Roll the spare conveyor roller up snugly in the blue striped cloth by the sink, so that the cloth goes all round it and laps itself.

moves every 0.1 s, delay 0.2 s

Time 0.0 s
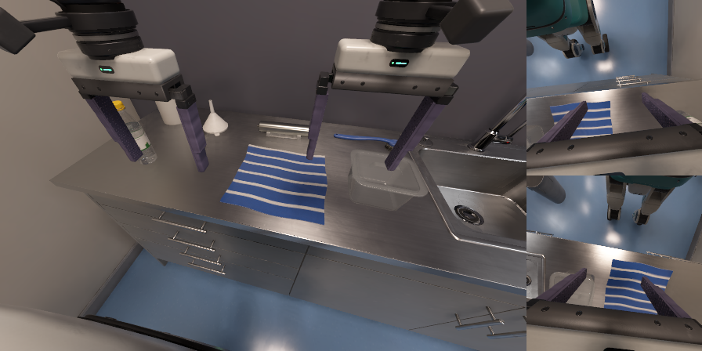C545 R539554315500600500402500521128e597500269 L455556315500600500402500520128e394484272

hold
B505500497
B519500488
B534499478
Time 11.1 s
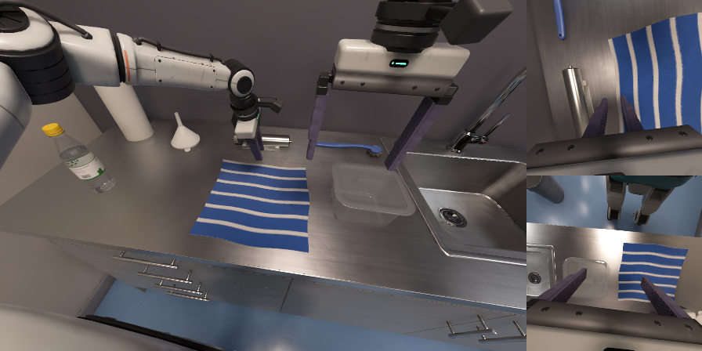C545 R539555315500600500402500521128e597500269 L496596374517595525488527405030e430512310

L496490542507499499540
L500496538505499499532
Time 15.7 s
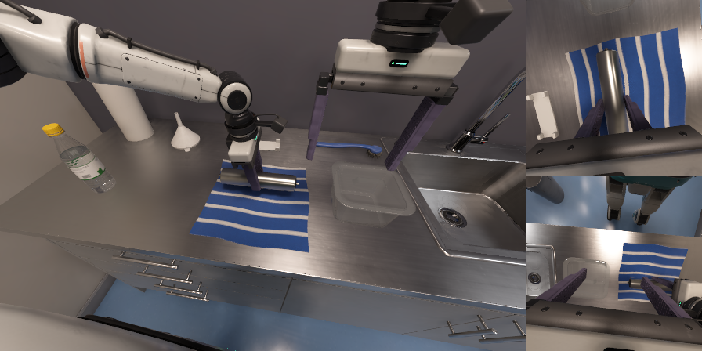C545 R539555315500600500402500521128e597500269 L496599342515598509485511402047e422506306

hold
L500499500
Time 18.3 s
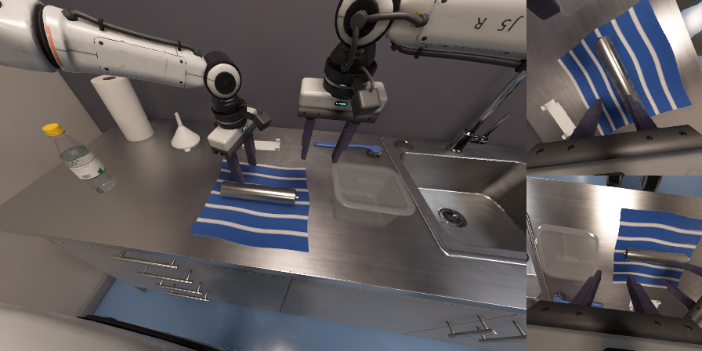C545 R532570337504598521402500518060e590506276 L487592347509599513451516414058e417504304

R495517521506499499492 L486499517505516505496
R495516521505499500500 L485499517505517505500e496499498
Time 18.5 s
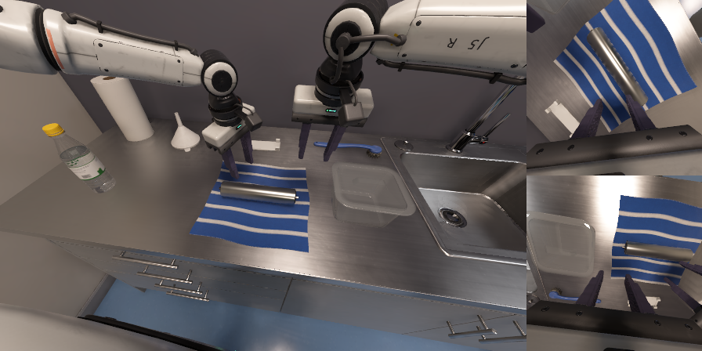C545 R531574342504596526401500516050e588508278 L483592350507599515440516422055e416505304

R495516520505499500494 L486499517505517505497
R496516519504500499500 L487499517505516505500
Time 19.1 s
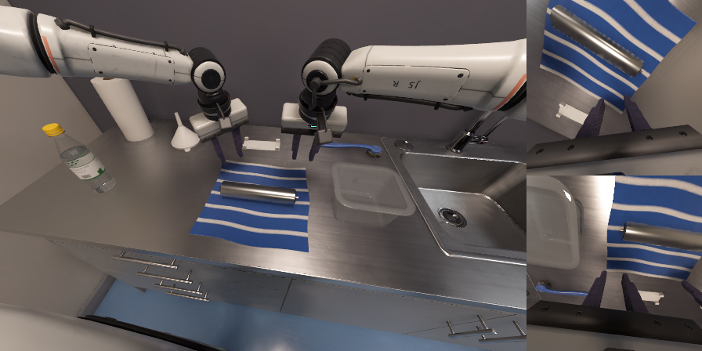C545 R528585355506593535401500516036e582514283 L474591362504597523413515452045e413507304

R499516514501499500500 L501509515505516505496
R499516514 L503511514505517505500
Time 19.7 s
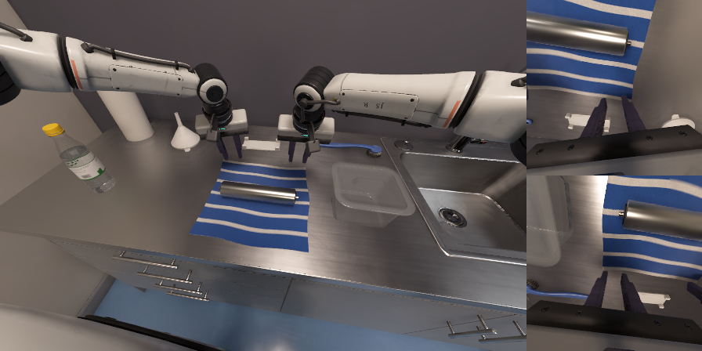C545 R527595364506593537401500515032e576521287 L474598372504595531401507490035e414512307

R500515513 L503510513504516504500
R500509508 L501505508503510502500
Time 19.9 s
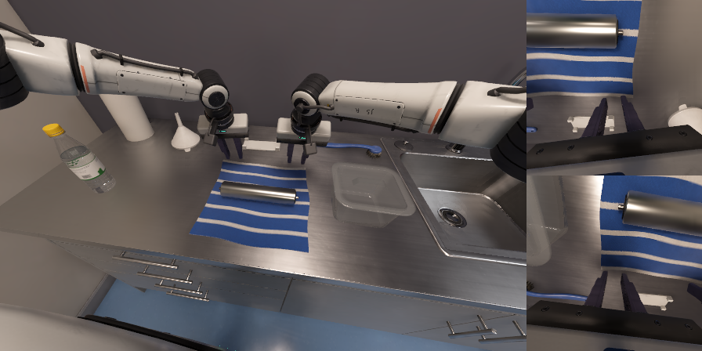C545 R527599367506593537401500515032e574524288 L475600375504594534400503503032e416513307

L500502503
hold
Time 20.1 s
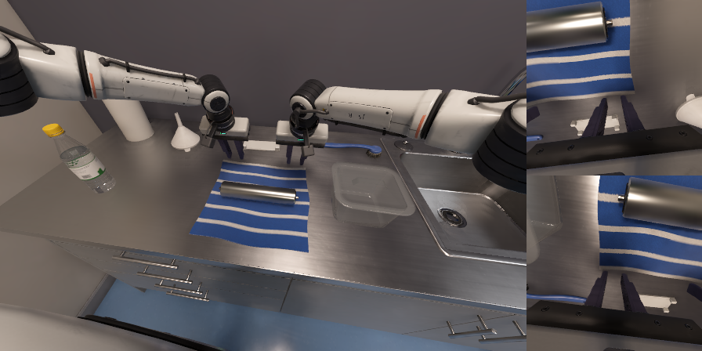C545 R527602370506593536401500515032e572527289 L475602377506593536401500514032e416515308

hold
R499509500 L500510500e500507502
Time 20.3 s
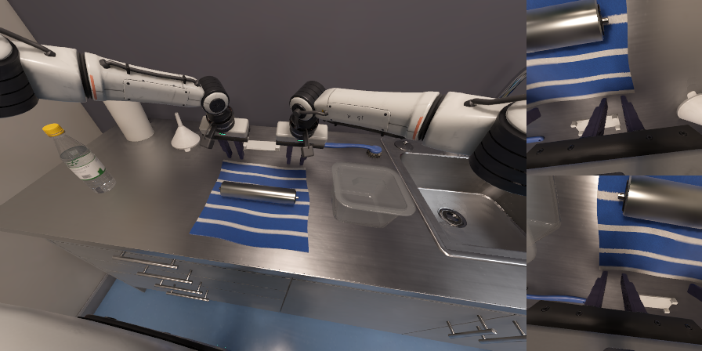C545 R527602370506593537401500515032e571527289 L475602378506593537401500515032e416515308

R499519499 L500519500e499516504
R500519499 L500518500e498515503
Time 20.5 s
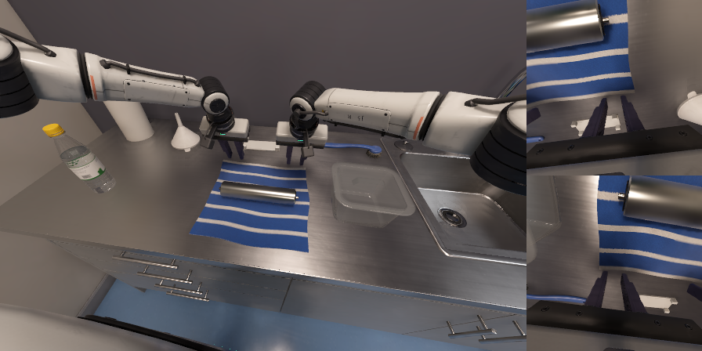C545 R527603370506593537401500515032e571527289 L475603378506593537401500515032e416515308

R500512500 L500512500
R500505500
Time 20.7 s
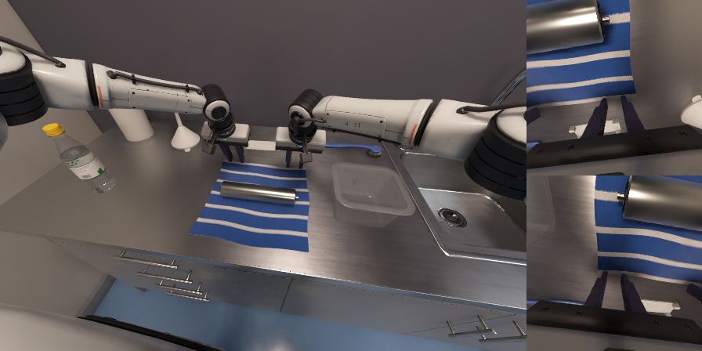C545 R527607370506593537401500515032e571529289 L475608378506593537401500515032e416519309

R500504499 L499505499
hold
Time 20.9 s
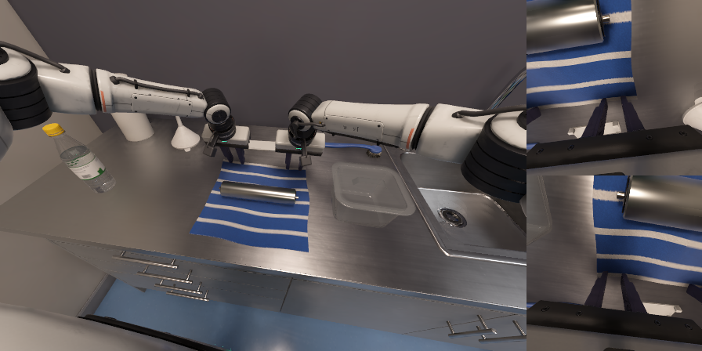C545 R527609370506593537401500515032e571531290 L475608378506592538401500515032e416520310

hold
R499503500499500500492 L500504499499500501491
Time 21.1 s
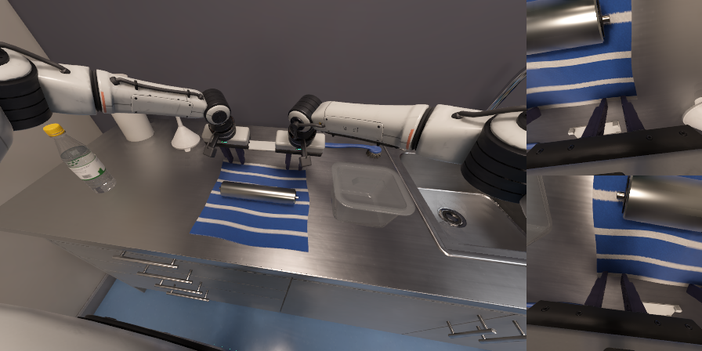C545 R527609370506593538401500515032e571531289 L475608378506592538401500515032e416521310

R498503500499500500490 L501503499499500501490
R498503500500500500490 L502503499499500500490
R498502500 L503503499
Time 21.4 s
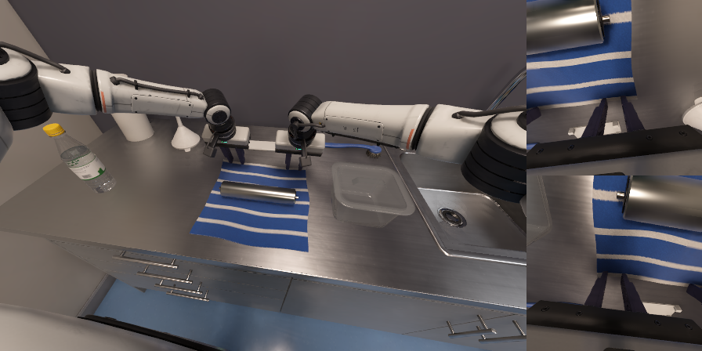C545 R527608370506593537401500515032e571531289 L476608378506592538401500515032e416520310

R497503500 L502503500500500500490
R498503500499500500490 L502503500500500500490
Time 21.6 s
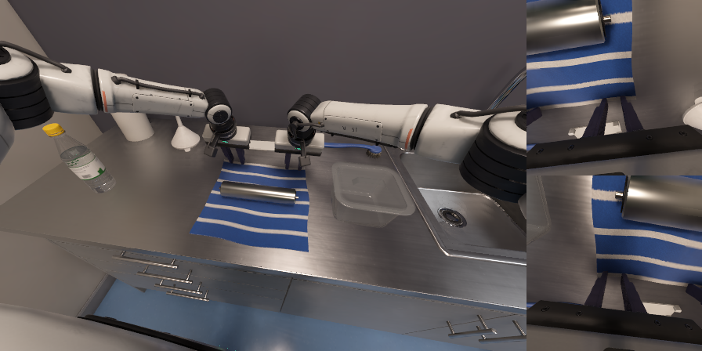C545 R526608370506592538401500515032e571530289 L476608378506593537401500515022e416520310

R498503500499500500490 L501503499499500500495
R499503500499501500494 L501503499499500500494
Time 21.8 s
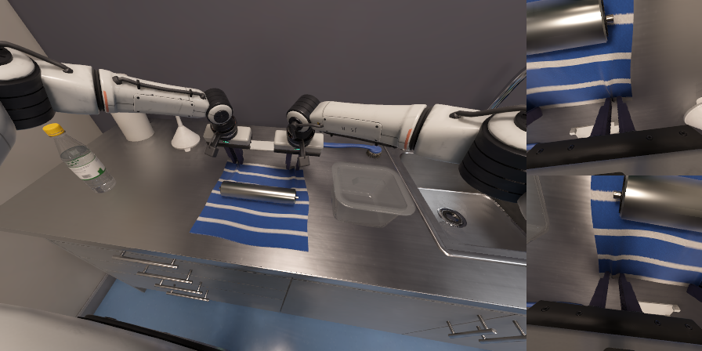C545 R525608370506592538401500515022e570531289 L477608378506593537401500515012e416520310

R499503500499500500494 L501503500
R500503500 L500503500
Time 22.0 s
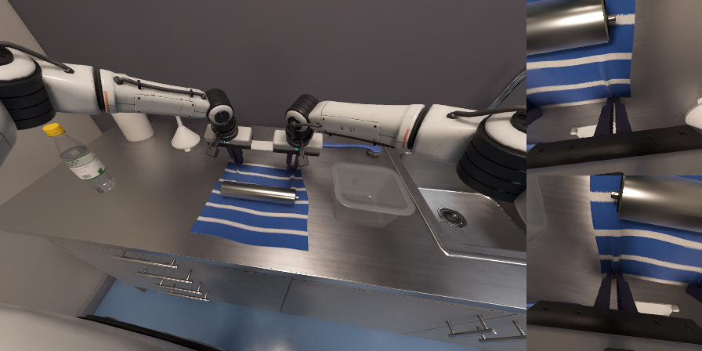C545 R525608370505593538401500515012e570531290 L477608378506593537401500515005e417521310

L500503500500499501495
hold
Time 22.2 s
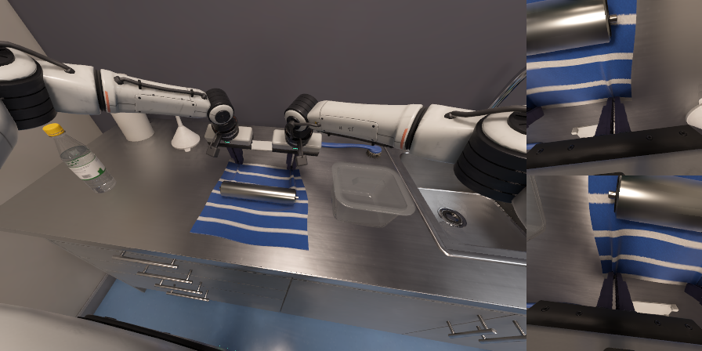C545 R524608370505593537401499515007e569531290 L478608378507593537401501516004e417521310

hold
R501502500 L499502500
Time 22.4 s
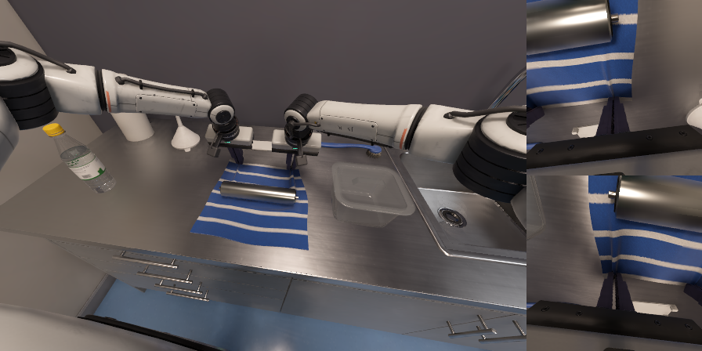C545 R524608370505593537401499515007e569531290 L478608378506593537401500515002e417521310

R500497498 L498497498
R500491497 L498491497
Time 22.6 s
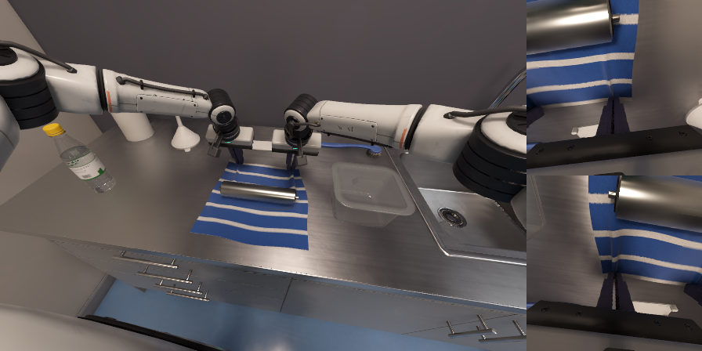C545 R524608370505593537401500515007e569531290 L478608378506593538401500515002e418520310

R501486496 L498486497
R501486496 L499487496
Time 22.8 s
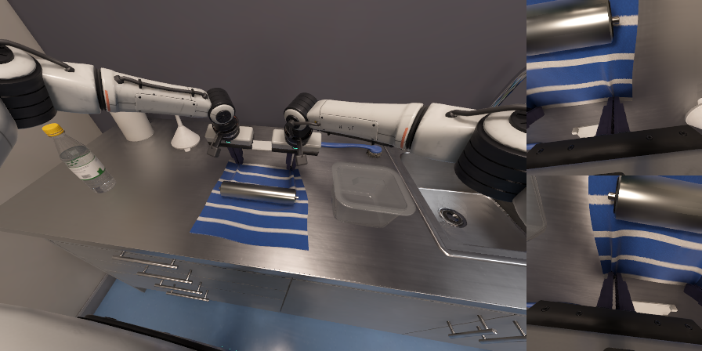C545 R524607369505593537401500514007e569530289 L478607377506593537401500515002e417520310

R501491498 L499492498
hold
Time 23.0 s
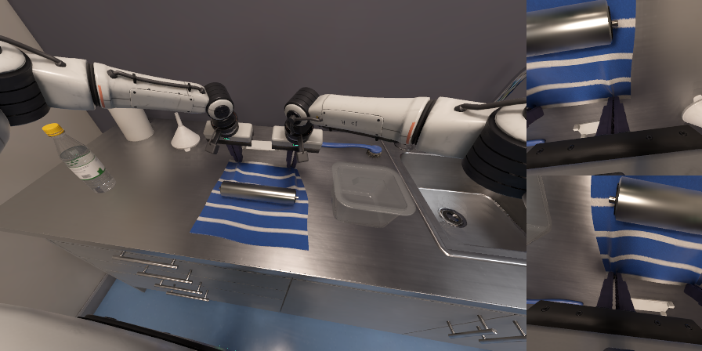C545 R524604369505593537401500514007e570529289 L478604376506593537401500515002e416519309

hold
hold
